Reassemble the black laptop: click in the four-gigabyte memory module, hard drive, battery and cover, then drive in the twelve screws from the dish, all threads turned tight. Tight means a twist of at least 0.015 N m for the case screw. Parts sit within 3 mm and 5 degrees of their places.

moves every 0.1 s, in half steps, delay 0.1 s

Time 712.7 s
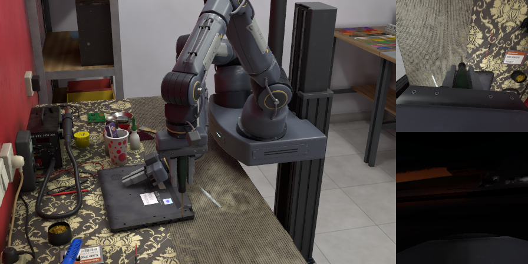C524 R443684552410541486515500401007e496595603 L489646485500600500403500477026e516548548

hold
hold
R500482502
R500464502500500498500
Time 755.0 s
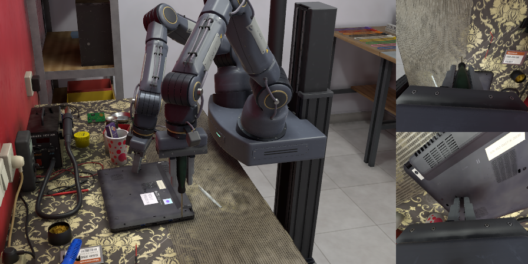C524 R450686574479598503485500401009e469579633 L489646485500600500403500477026e516548548

hold
hold
R500498502500500500491
hold
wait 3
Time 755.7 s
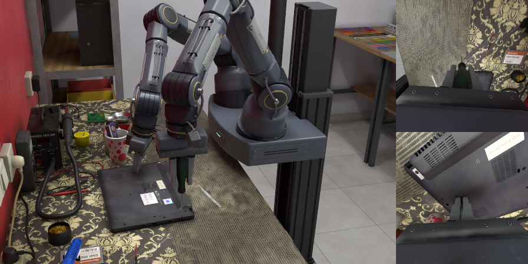C524 R450686574479598503485500401003e469579633 L489646485500600500403500477026e516548548

hold
hold
hold
R502486502500500500509
R502474502
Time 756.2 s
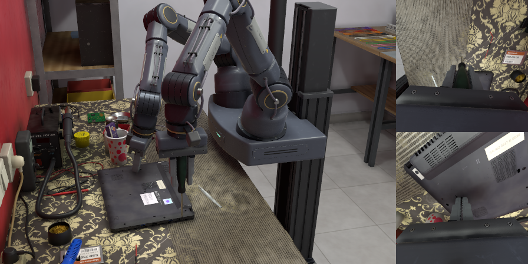C524 R450685574479598504485500401003e469579633 L489646485500600500403500477026e516548548

R502478502
hold
R500498502500500500509
R500498502500500500509
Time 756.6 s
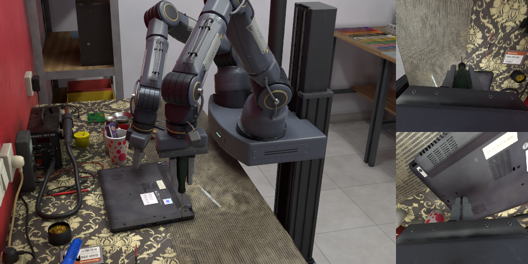C524 R450682573479598504484500401003e470577634 L489646485500600500403500477026e516548548

hold
R500498502500500500509
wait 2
R501490492498520500500
R501484482498542500500e509512478
R503488483500558500500
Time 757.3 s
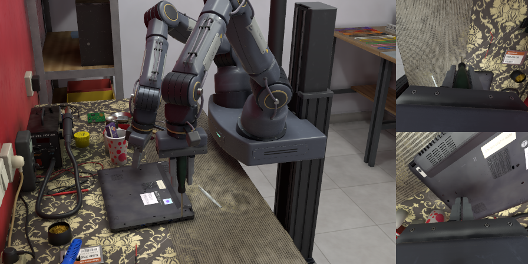C524 R449681572480598505474500403004e471578632 L489646485500600500403500477026e516548548

R503494491500568500500
R503496493500572500500
R503498493500572500500
R503500493500574500500
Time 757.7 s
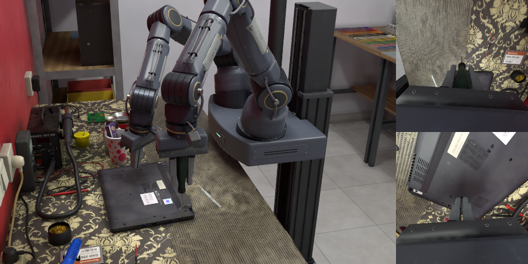C524 R450680569485598514431500428004e474581626 L489646485500600500403500477026e516548548

R505500493500572500500
R505498493500572500500
R505498493500572500500
R505498493500574500500
